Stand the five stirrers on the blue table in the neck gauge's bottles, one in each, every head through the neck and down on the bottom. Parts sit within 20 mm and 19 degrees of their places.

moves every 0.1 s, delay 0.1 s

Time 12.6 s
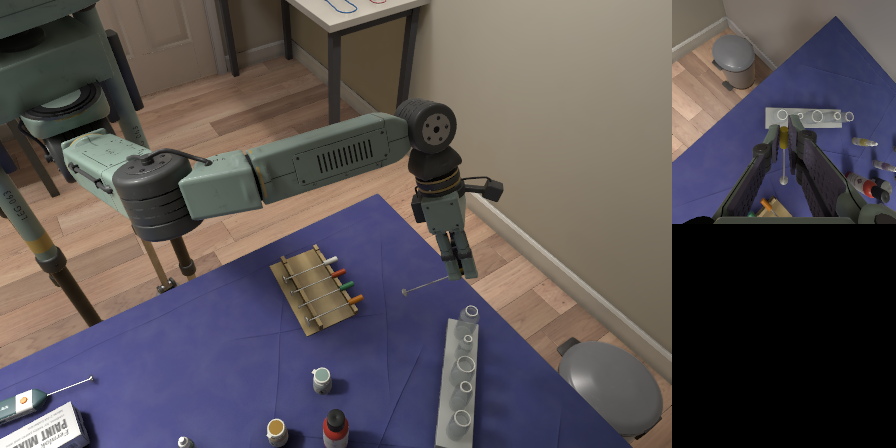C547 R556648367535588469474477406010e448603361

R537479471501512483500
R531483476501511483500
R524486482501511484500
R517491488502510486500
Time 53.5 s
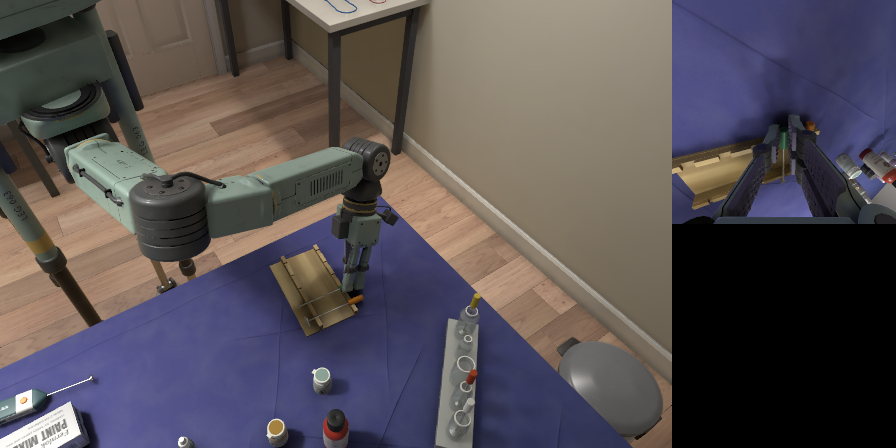C547 R511689390492590458545466418010e449611359

hold
hold
hold
hold
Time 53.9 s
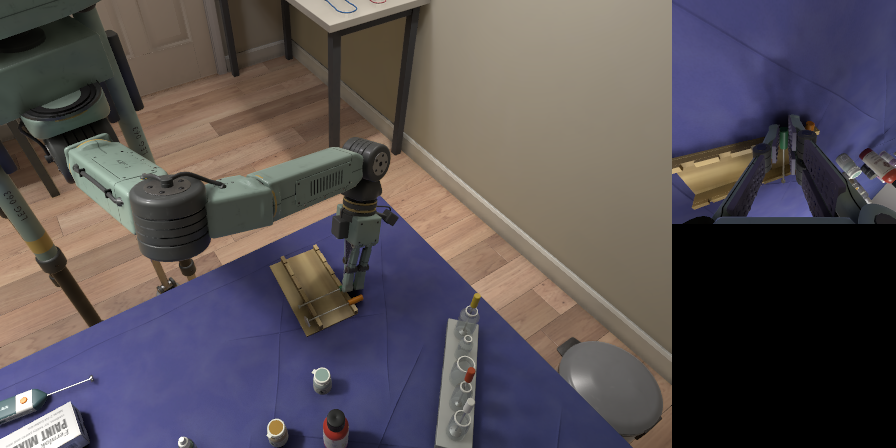C547 R511689390492590458545466418010e449611359

hold
hold
hold
hold
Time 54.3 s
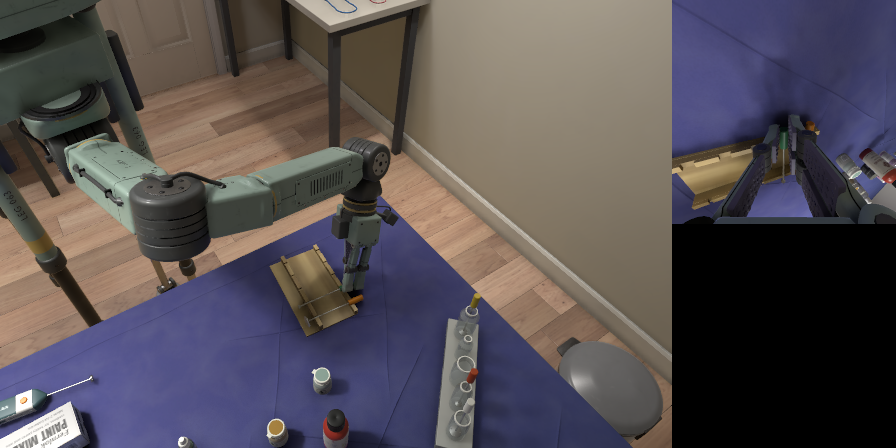C547 R511689390492590458545466418010e449611359

hold
hold
hold
hold
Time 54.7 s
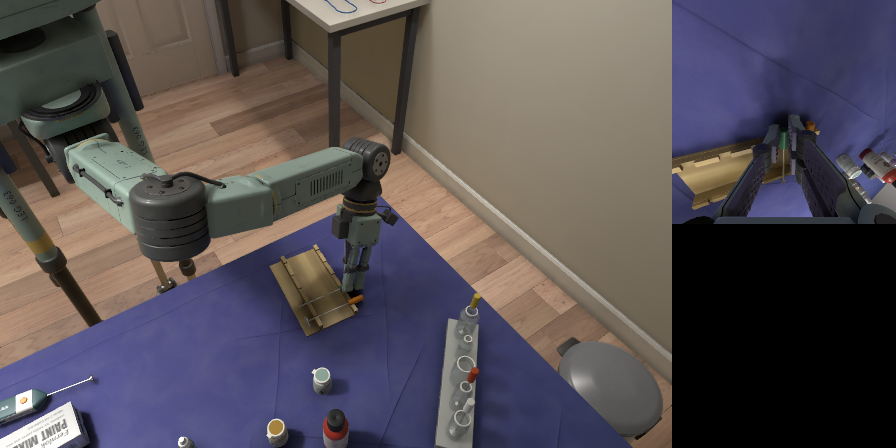C547 R511689390492590458545466418010e449611359

hold
hold
hold
hold
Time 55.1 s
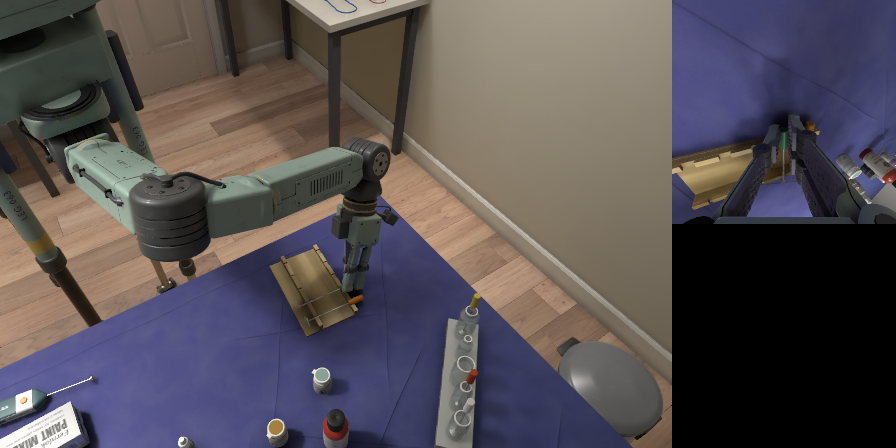C547 R511689390492590458545466418010e449611359

hold
hold
hold
hold
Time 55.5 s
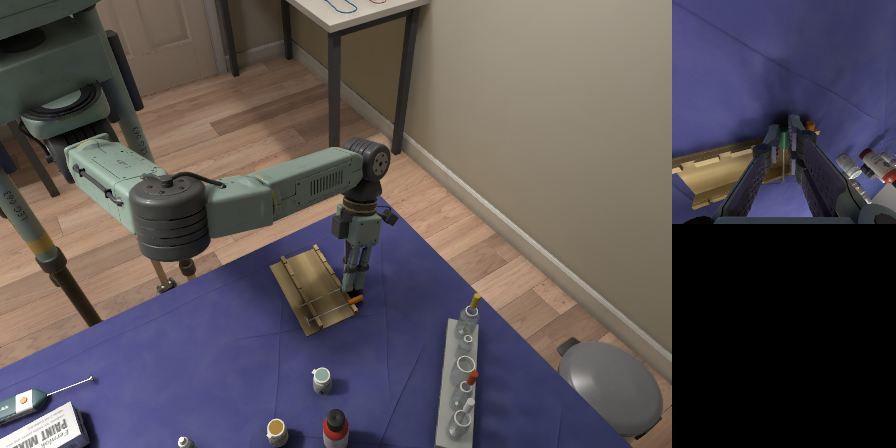C547 R511689390492590458545466418010e449611359

hold
hold
hold
hold
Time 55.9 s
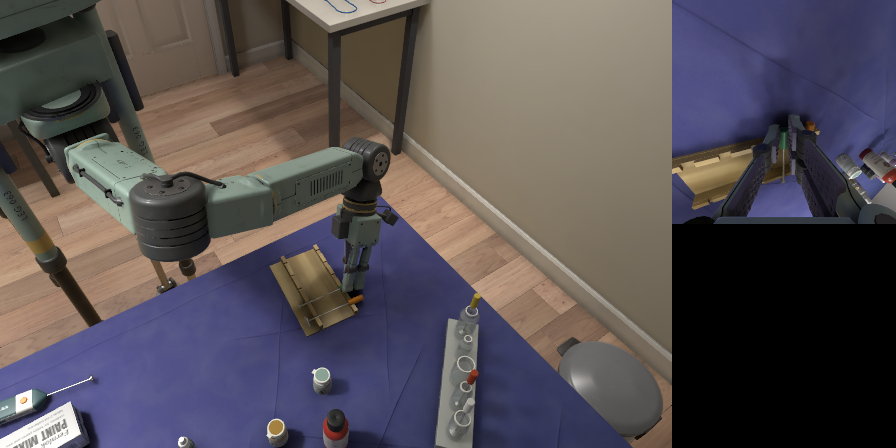C547 R511689390492590458545466418010e449611359

hold
hold
hold
R501490499501501499500
